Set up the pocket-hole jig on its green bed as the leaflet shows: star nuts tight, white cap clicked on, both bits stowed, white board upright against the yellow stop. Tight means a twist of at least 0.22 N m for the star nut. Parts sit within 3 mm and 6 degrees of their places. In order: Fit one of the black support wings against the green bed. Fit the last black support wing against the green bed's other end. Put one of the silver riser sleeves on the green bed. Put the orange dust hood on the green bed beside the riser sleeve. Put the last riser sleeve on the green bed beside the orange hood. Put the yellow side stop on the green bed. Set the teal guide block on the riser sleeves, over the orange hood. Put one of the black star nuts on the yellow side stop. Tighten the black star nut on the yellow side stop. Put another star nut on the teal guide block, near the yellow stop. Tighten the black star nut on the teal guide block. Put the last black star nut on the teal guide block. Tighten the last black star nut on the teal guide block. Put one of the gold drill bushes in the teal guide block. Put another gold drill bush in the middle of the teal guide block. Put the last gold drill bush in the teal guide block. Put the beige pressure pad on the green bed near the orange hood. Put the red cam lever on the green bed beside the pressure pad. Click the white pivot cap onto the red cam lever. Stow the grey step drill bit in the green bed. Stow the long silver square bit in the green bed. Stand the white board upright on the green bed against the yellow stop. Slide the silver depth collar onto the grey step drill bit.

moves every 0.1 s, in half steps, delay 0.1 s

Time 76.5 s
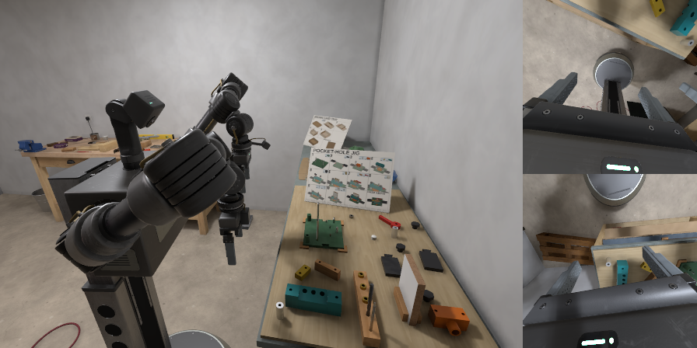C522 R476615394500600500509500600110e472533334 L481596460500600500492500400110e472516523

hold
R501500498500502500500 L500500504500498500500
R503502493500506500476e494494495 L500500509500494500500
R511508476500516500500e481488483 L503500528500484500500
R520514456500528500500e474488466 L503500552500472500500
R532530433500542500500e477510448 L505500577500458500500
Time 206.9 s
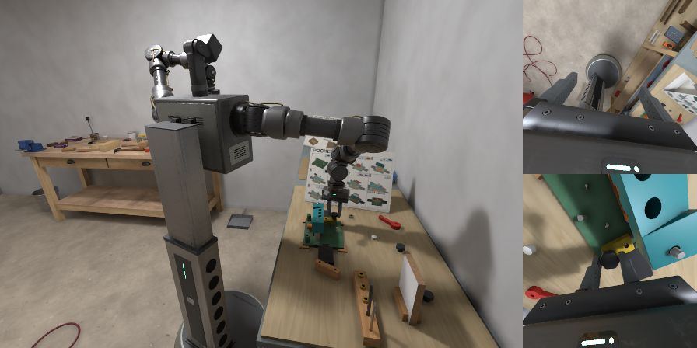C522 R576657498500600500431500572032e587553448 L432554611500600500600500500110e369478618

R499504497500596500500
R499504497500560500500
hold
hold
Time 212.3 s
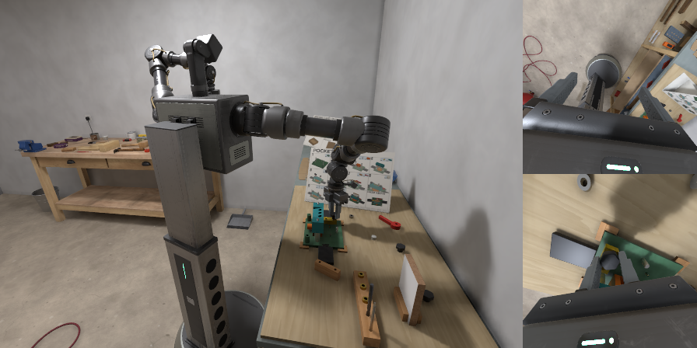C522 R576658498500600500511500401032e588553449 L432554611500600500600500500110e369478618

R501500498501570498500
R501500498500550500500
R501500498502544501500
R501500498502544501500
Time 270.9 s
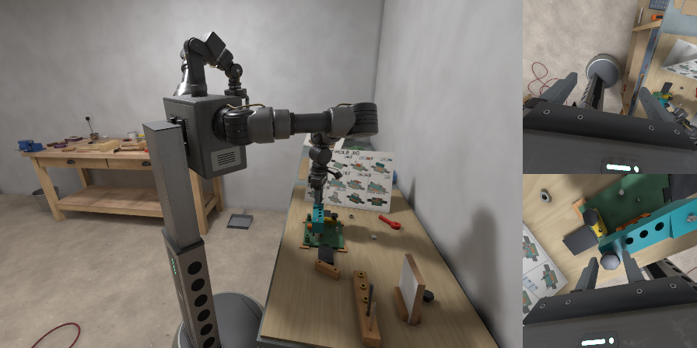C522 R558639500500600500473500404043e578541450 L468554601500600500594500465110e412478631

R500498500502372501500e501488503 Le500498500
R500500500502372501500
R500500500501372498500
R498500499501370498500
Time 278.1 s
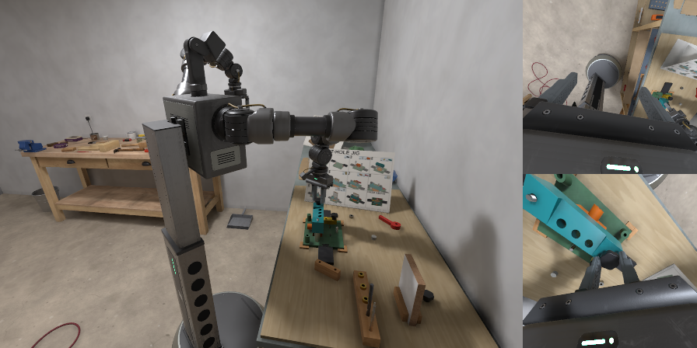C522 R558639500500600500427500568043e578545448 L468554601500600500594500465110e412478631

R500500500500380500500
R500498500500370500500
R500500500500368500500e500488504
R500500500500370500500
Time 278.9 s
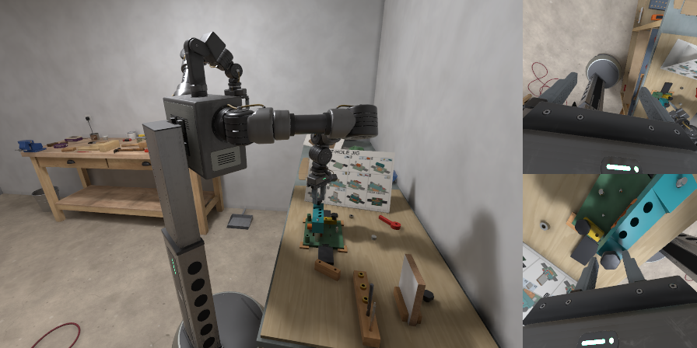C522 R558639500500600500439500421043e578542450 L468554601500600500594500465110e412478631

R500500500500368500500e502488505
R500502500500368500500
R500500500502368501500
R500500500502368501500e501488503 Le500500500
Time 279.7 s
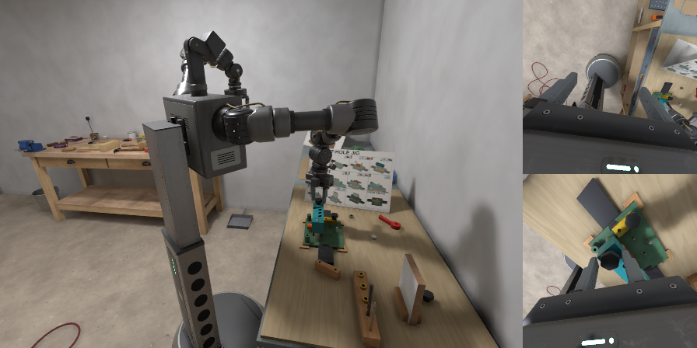C522 R558639500500600500587500451043e578539451 L468554602500600500594500465110e412477631

R500500500500368500500
R500500500500370500500
R498500499500370500500
R500500500500366500500e500488504
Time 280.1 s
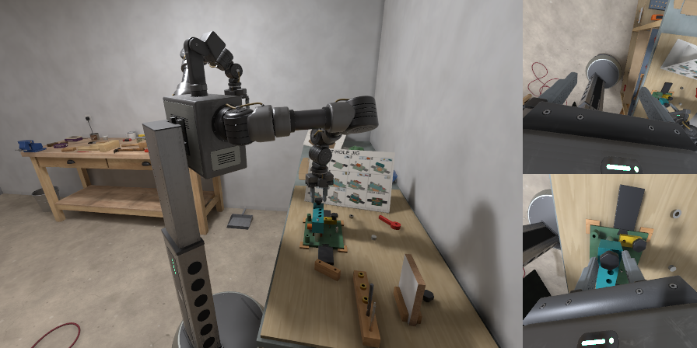C522 R558639500500600500594500534043e578537452 L468554601500600500594500465110e412477631

R500500500500366500500
R500498500500368500500
R500500500502372501500
R500500500502386501500e499490502
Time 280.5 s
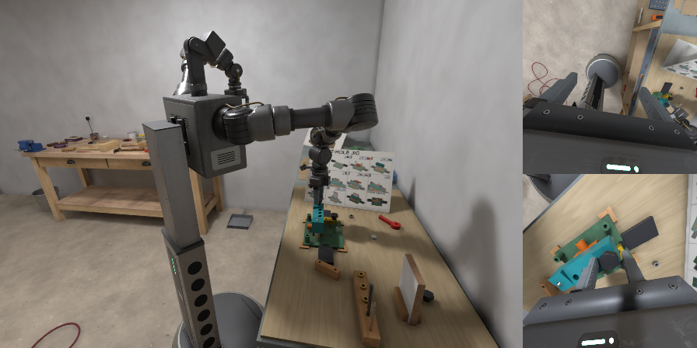C522 R558639500500600500526500596043e578535453 L468554602500600500594500465110e412477631

R501500498500406500460
R500498500500442500460
R498500499500480500460
R499500502500528500490
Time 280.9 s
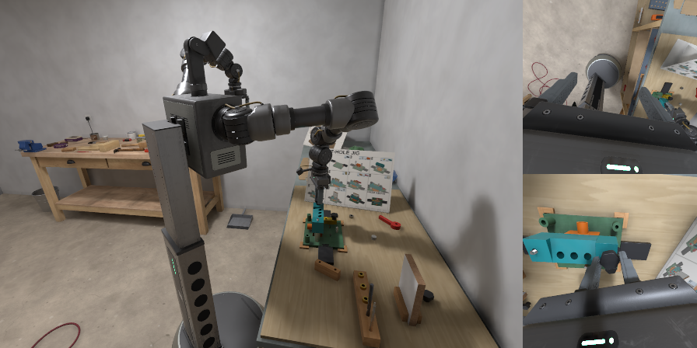C522 R559639500500600500493500600032e578534454 L468554601500600500594500465110e412477631

R499500502500564500490
R499500502500598500490
R499500502500620500490e500506500
R499500502500496500500
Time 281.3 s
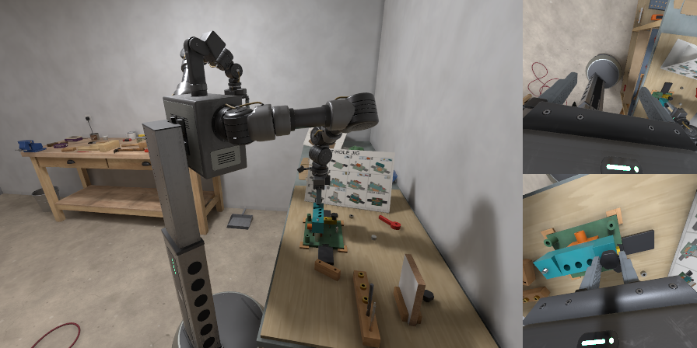C522 R558639500500600500551500586033e578536453 L469554601500600500594500465110e412477631

hold
hold
hold
hold
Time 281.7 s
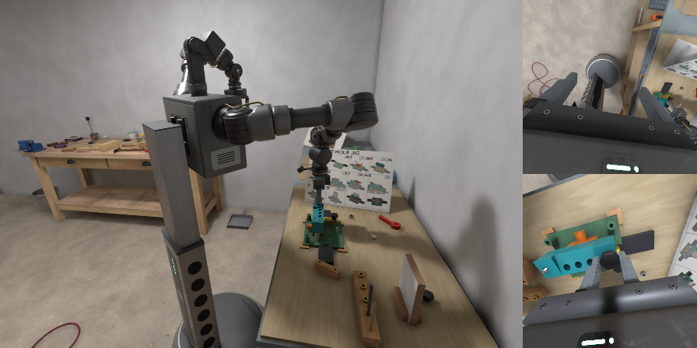C522 R558639500500600500525500597032e578535453 L468554601500600500594500465110e412477631

R500500500500510500500
R500500500500524500500
R500500500500534500500
R500500500500534500500
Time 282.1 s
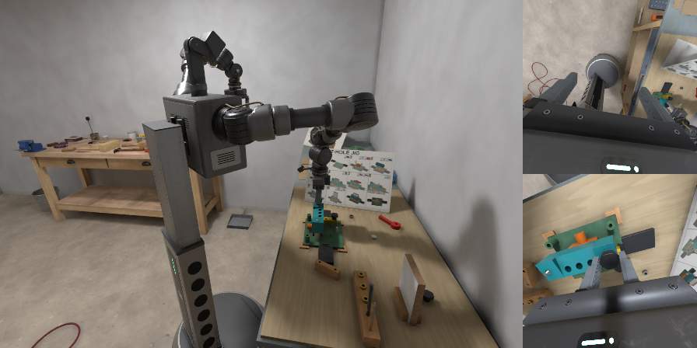C522 R558639500500600500535500594032e578535453 L468554601500600500594500465110e412477631

R500500500500496500500
hold
hold
hold
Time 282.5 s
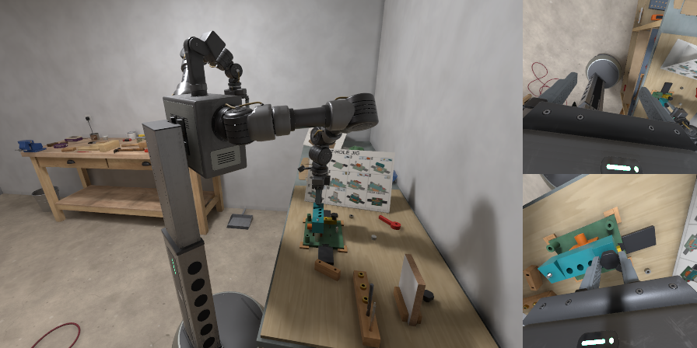C522 R558639500500600500534500594032e578535453 L468554601500600500594500465110e412477631

hold
R500500500500506500500
R500500500500514500500
R500500500500516500500
hold
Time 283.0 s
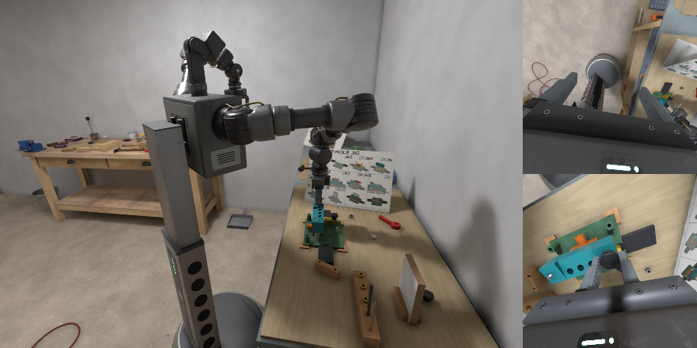C522 R558639500500600500539500592032e578536453 L468554601500600500594500465110e412477631

hold
hold
R500500500500502500515
hold
hold
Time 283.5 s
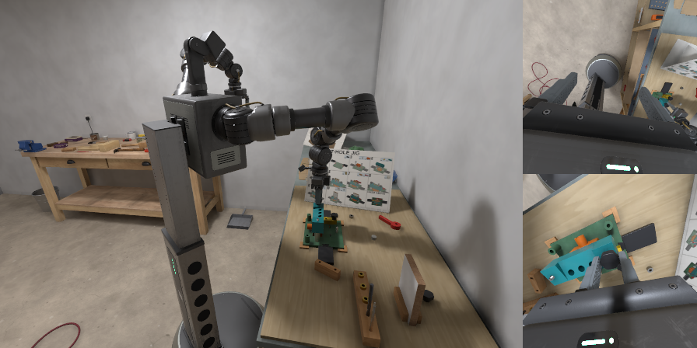C522 R558639500500600500540500592040e578536453 L468554601500600500594500465110e412477631

hold
R500494500
R500482500
R506468496500504500500
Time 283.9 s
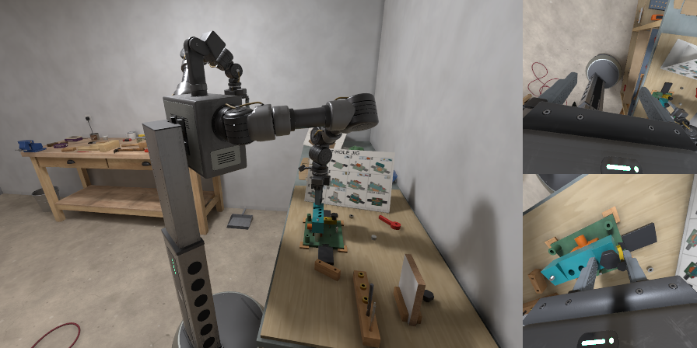C522 R559637500500600500541500591047e578535453 L469554601500600500594500465110e412477631

R518460489500508500500
R546464472500516500500
R576478453500526500500e492480435
R602492434500536500500e490504412
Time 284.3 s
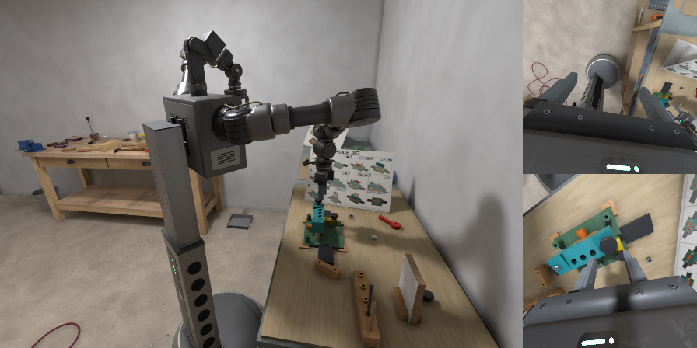C522 R568631494500600500552500586047e577530444 L468554602500600500594500465110e412477631

R619500418500544500500e486518406
R623502404500548500500
R620500396500550500500
R609500391500550500528
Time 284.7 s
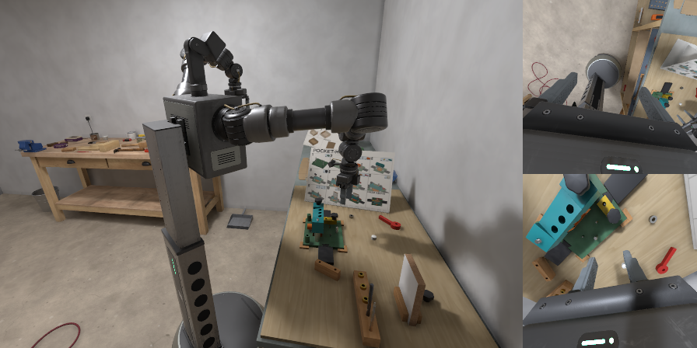C522 R589632479499600500573500569047e574533427 L469554601500600500594500465110e412477631

R600500387498552499500
R589500382499550497500
R581500379499550497500
R574500371499550497500e480504456
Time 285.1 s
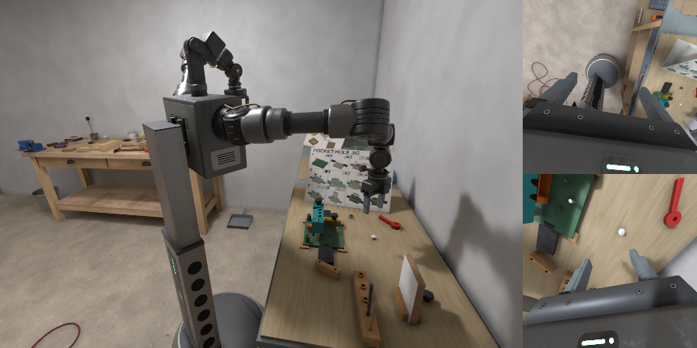C522 R608631454500600500593500537075e570535416 L468554601500600500594500465110e412478631

R565500367498550499500
R557500361500550500500
R547500359500550500500
R538500353498550499500
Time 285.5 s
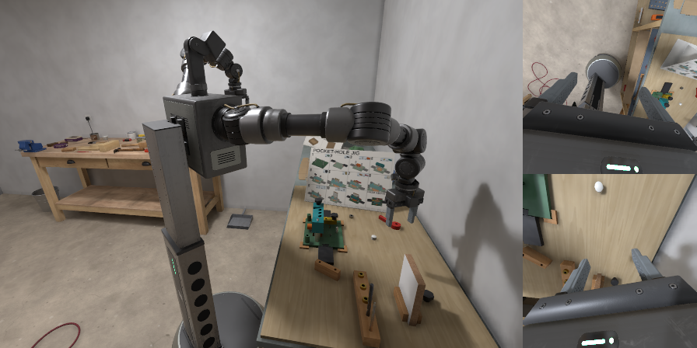C522 R618631431499600501600501509075e567537409 L468554601500600500594500465110e412477631

R528500352498550499500
R519504357498546499500
R511510369498542499500
R506532391498534499500
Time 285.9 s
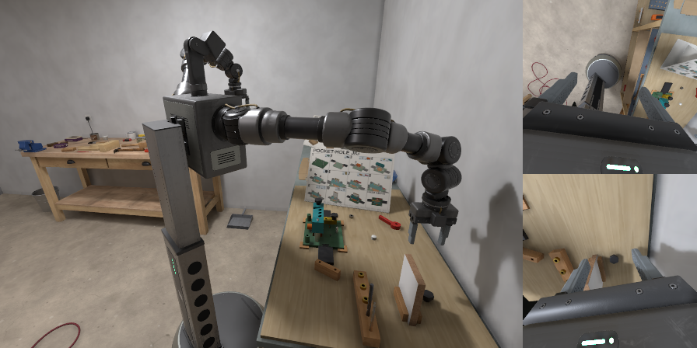C522 R622633401499600500597501475075e565540405 L468554601500600500594500465110e412477631

R501560415498526499500
R500584441498516499500
R500596465498510499500
R501592483
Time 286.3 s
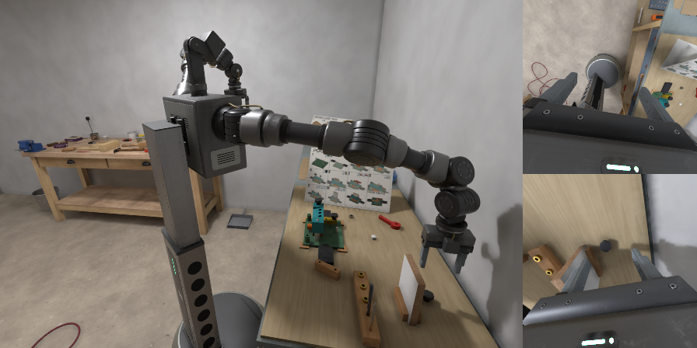C522 R622648391499600500594501465075e567551410 L468554601500600500594500465110e412477631

R499578493501502498500
R500552500
R499530502
R501512503
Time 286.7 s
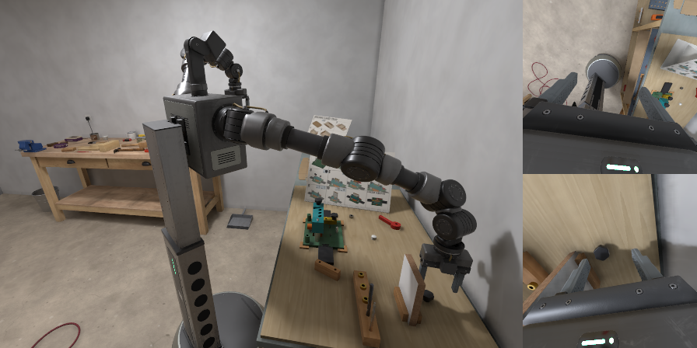C522 R622657390500600500594500465075e567561414 L469554601500600500594500465110e412477631

R500504500
hold
hold
R497504501500504500500
R496510500500508500500
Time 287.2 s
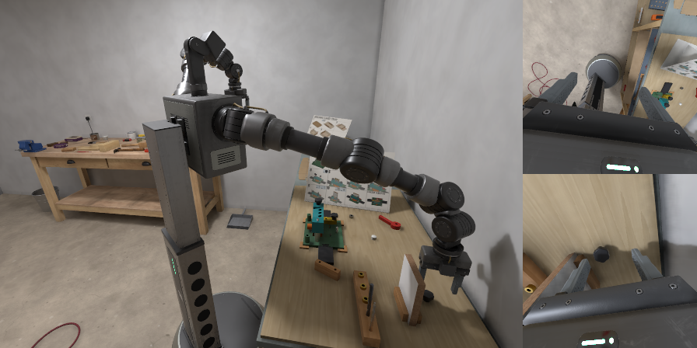C522 R622658390500600500593500464075e567562414 L469554601500600500594500465110e412477631

R494524499499508502500
R496536498
R500540500
R500532500
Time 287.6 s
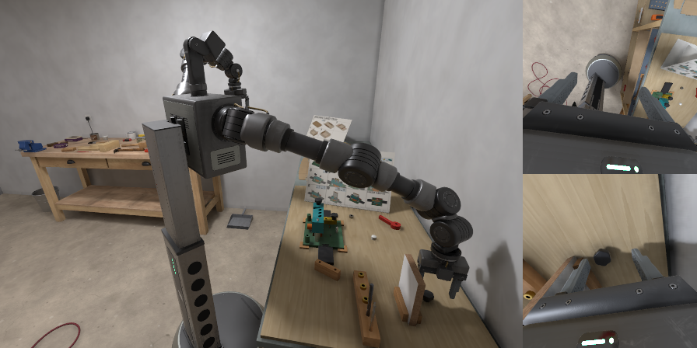C522 R622664390499600500592501461075e566569417 L468554601500600500594500465110e412477631

R500522500
R500512500
hold
hold
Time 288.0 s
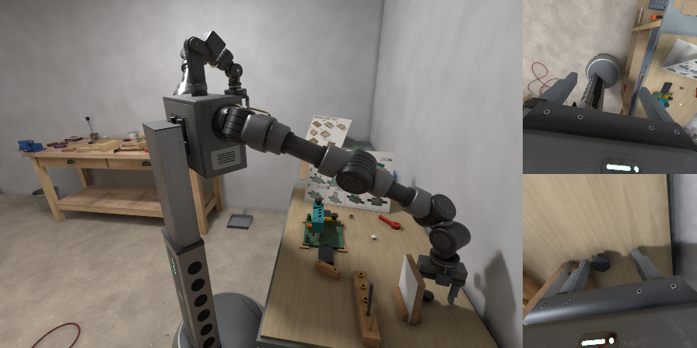C522 R622667390499600500592501461075e566572419 L468554601500600500594500465110e412477631

hold
R500500500501500498460
R500500500501500498460
R500498500500500500460
R500498500500500500460
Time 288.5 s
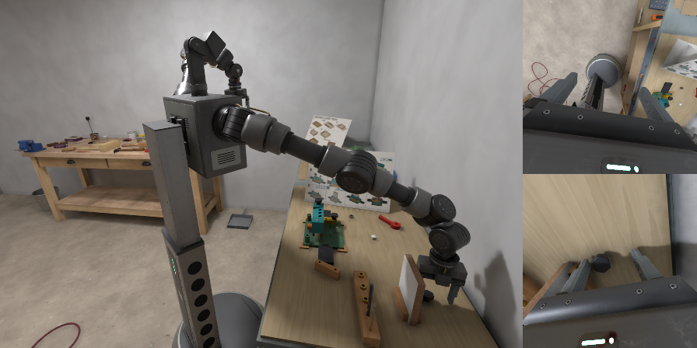C522 R622667390500600500592500461053e566572419 L468554601500600500594500465110e412477631

R500498500500500500460
R498500499498500499462
hold
hold
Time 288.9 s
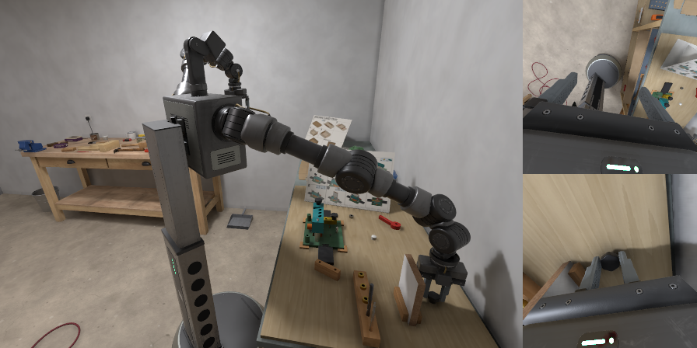C522 R622667390500600499592500461032e566571418 L468554601500600500594500465110e412477631

R500500500
hold
hold
R500490500
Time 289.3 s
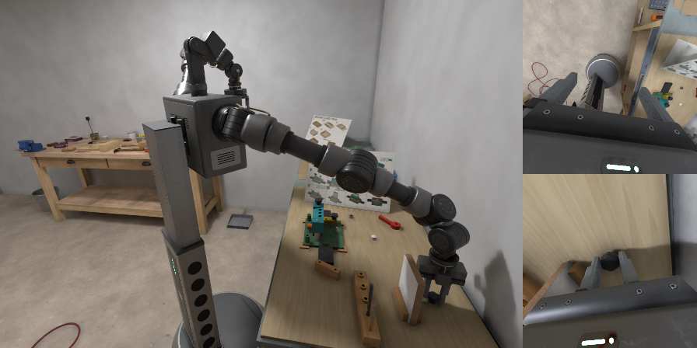C522 R622667390500600499592500461032e566571418 L468554601500600500594500465110e412477631

R500476500e503480493
R500446500e505446474
R498418505e502416452
R492394518502494501500e490390430
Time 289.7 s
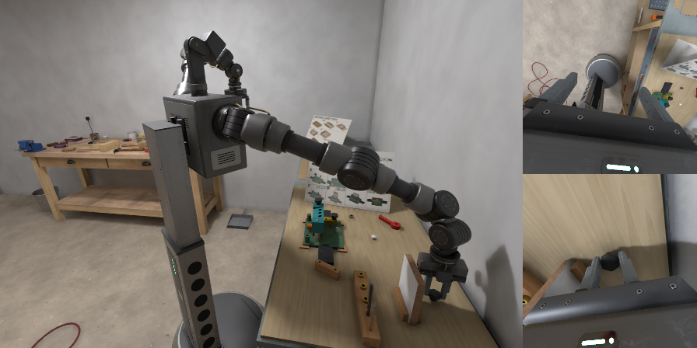C522 R622658390501600499592499461032e566562414 L469554601500600500594500465110e412477631

R482384540502486501500
R469384574501476503500
R457390604499466502500
R450416629499456502500
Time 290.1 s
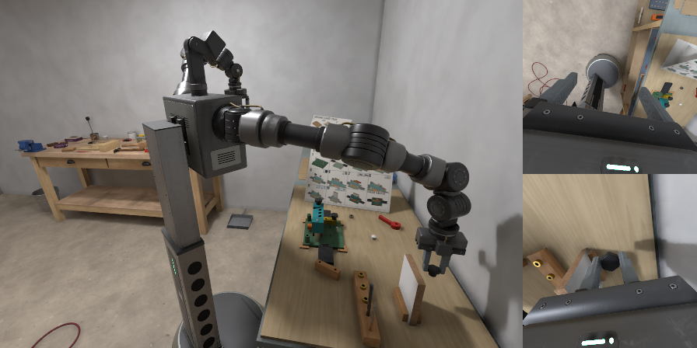C522 R618640399501600500596499471032e561543399 L468554601500600500594500465110e412477631

R444444642499450502500
R444472648501448503500
R443484650501448503500
R444490648501450503500
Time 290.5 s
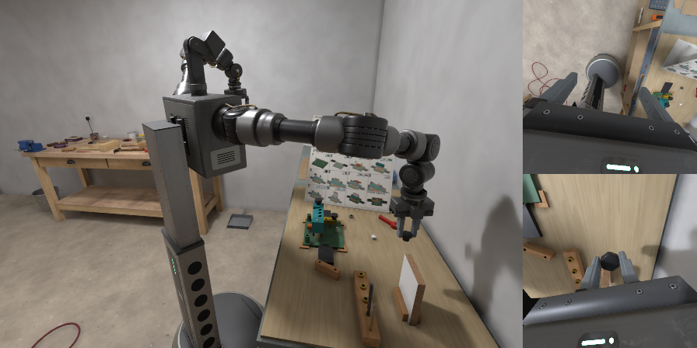C522 R608629425501600499600499502032e559540397 L468554601500600500594500465110e412477631

R440492651500448500500e533486552
R440492651500448500500
R440492651502448501500
R441492649501450503500
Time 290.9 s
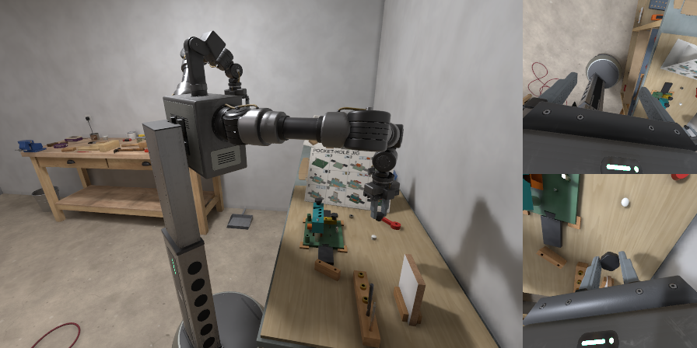C522 R598627453502600499594499535032e566537408 L468554601500600500594500465110e412477631

R441492649501450503500e547476609
R444492642499452502500e544468617
R447492636499452502500e537472618
R453494619499460502500e527486605
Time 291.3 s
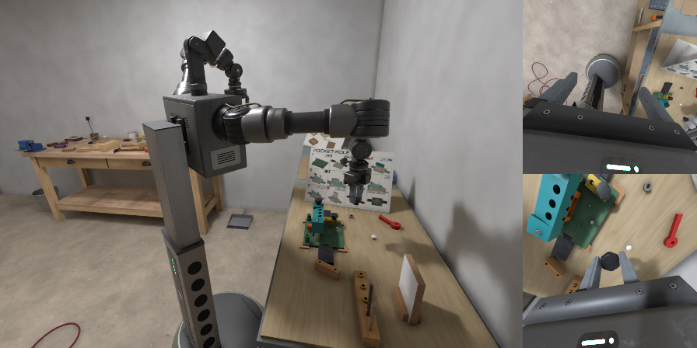C522 R587626480501600499578500563032e574533429 L469554601500600500594500465110e412477631

R462492599500466500500
R471494573502474501500
R479498550502482501500
R488498527502490501500
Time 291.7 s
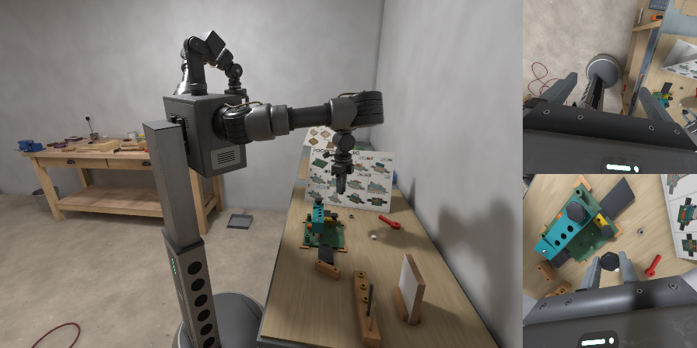C522 R579625499501600499561500579032e577532443 L468554602500600500594500465110e412477631

R494498513
R498500504500498500500
R499500502
hold
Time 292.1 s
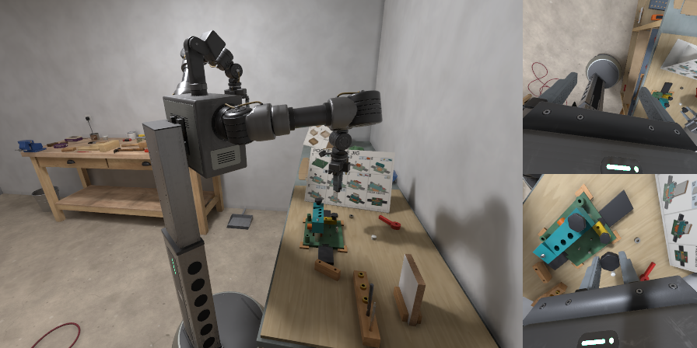C522 R579625500501600500560500580032e577532445 L468554601500600500594500465110e412477631

hold
hold
B496500498
B484500493
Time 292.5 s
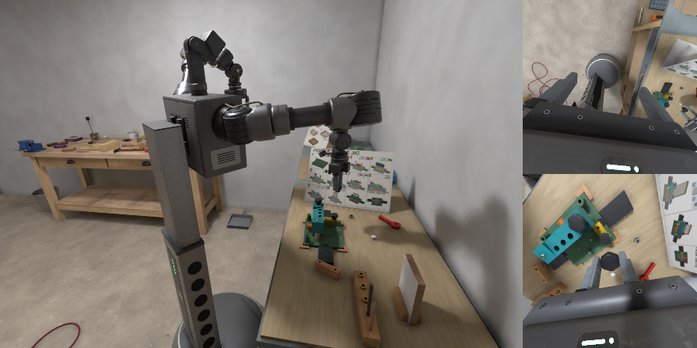C522 R578625500500600499560500580032e577532445 L468554601500600500594500465110e412477631

B468500485
B454501478
R488492488 B446501473
B444502473
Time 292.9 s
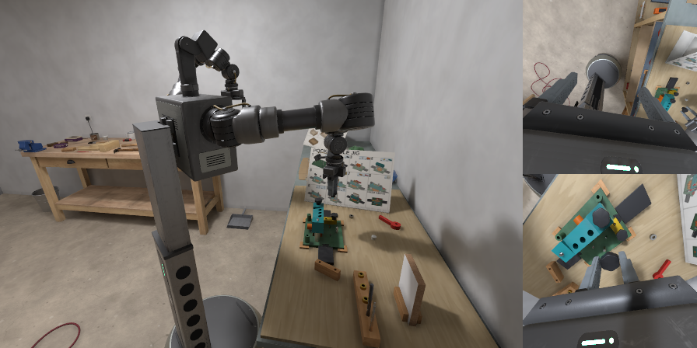C522 R565625484500600499564500577032e560532428 L460554591500600500592500460110e405477622

B449501476
B461501482
B477500491
R510506511
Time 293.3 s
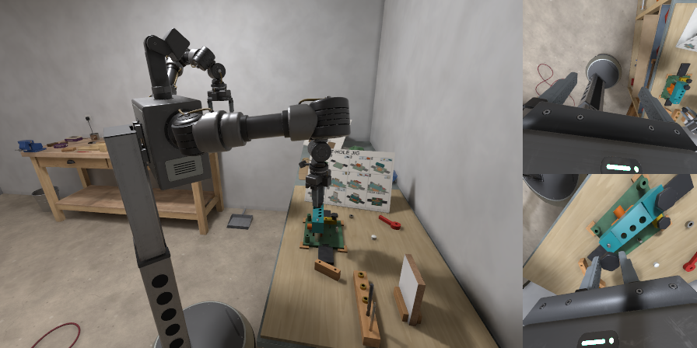C522 R549624466501600500568499573032e542532412 L450553578501600501589500455110e398477614

hold
hold
hold
hold
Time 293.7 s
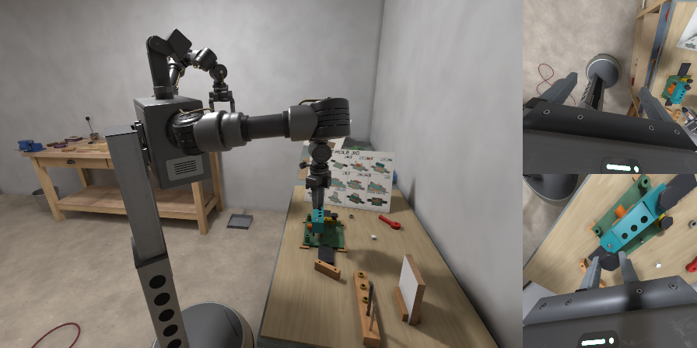C522 R550625467500600499568500573032e542532412 L452554580500600500589500455110e398477614

hold
hold
hold
hold
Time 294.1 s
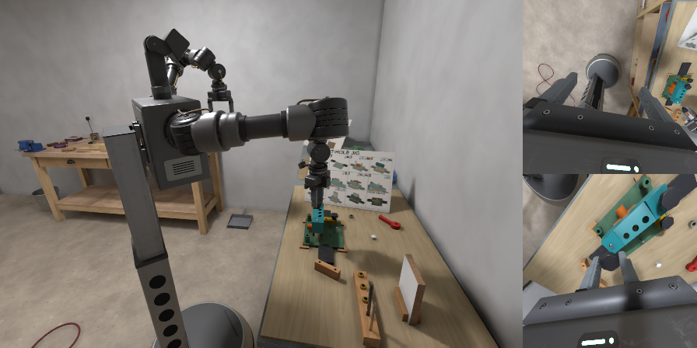C522 R550625467501600500568500573032e542532412 L451554579500600500589500455110e398477614

hold
hold
R496508498 Le495508496
R498518499
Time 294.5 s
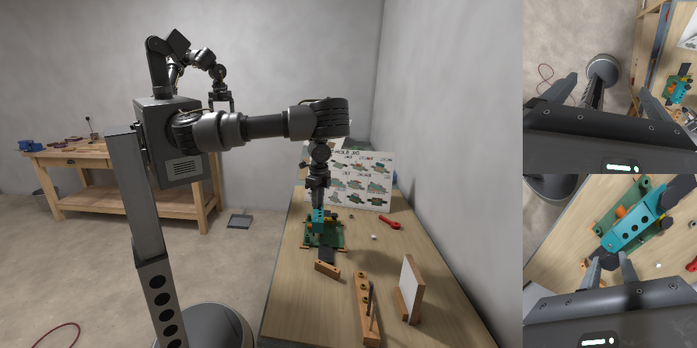C522 R549626467501600500568500573032e542532412 L451554579500600500589500455110e398477614

R500534500
R502540501
R500538500
R498522499
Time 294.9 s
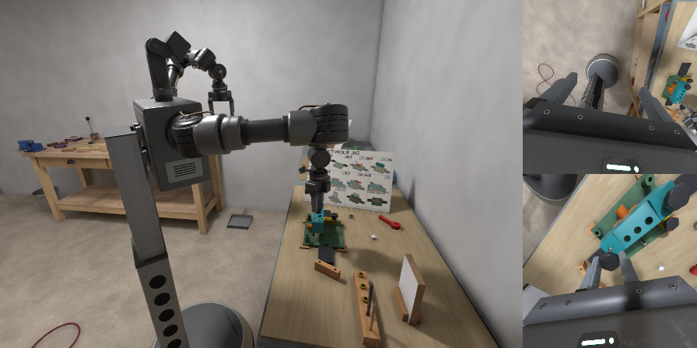C522 R550632467500600499568500573032e543537413 L451554579500600500589500455110e397478614

hold
R498502499
hold
hold
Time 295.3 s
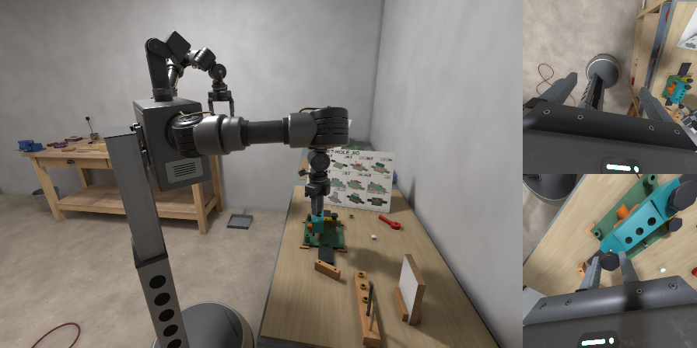C522 R549633467501600500568500573032e543538413 L451554579500600500589500455110e397478614

hold
hold
R499504502500498500500
R499508502499498497500
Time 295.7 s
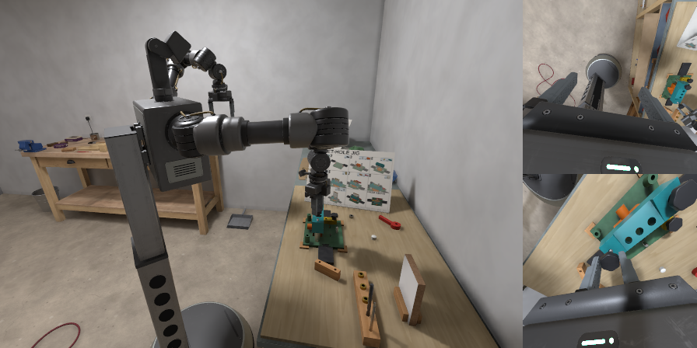C522 R550633467501600500567500574032e543538413 L451554579500600500589500455110e397478614

R501512503499496497500
R501512503498496499500
R502512501498496499500
R502510501
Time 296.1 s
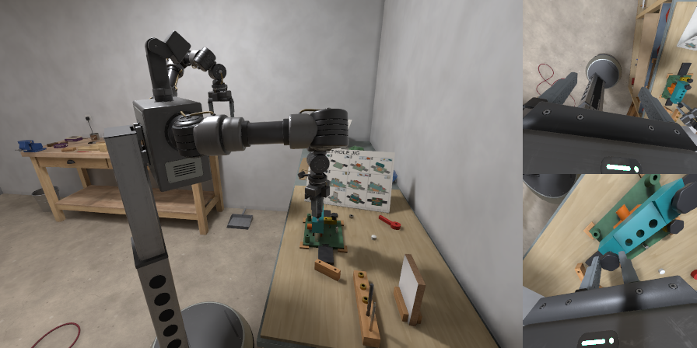C522 R550635467501600499566500575032e543539415 L451554579500600500589500455110e397478614

R500508500
R500506500
R498506499
R500506500
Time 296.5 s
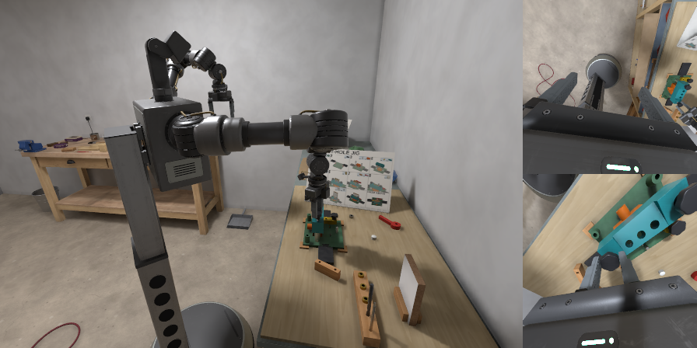C522 R550637467502600498566500576032e543540415 L451554579500600500589500455110e397478614

R500506500
R500506500
R499506502
R500500500
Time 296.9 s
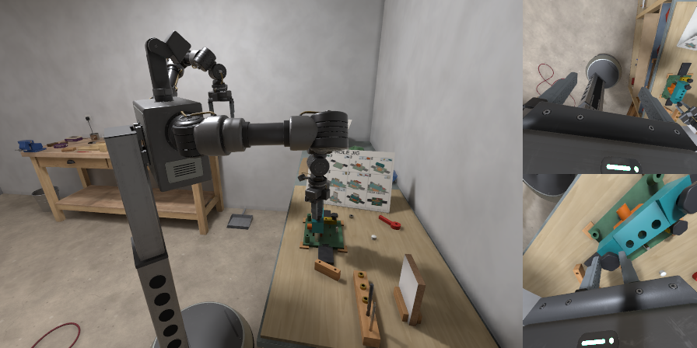C522 R550638467502600498566500575032e543541415 L451554579500600500589500455110e397478614

R499500502
hold
hold
hold
hold
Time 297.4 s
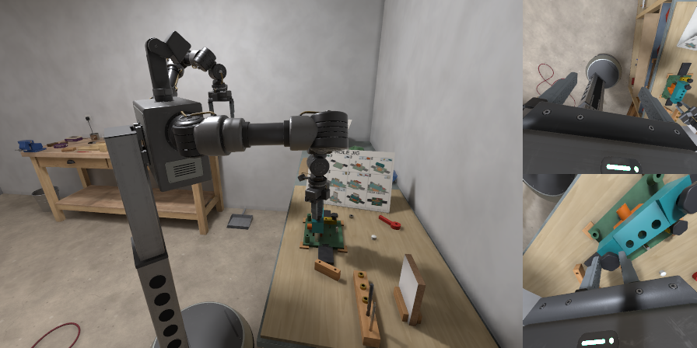C522 R550638467502600498566500575032e543541415 L451554579500600500589500455110e397478614

R499500502500532500500
R499502502501566498500
R501502503503600499500
R501502503503618497500
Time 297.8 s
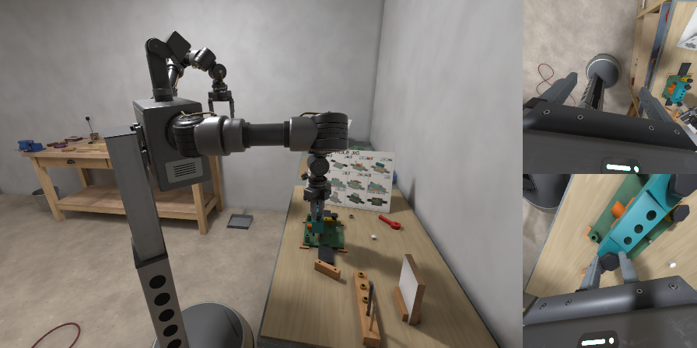C522 R550638467501600498592500540032e543542415 L451554579500600500589500455110e397478614

R501502503503630497500
R501502503504626495500e499512493
R501502503502600495500
R501502503502572495500e502494501
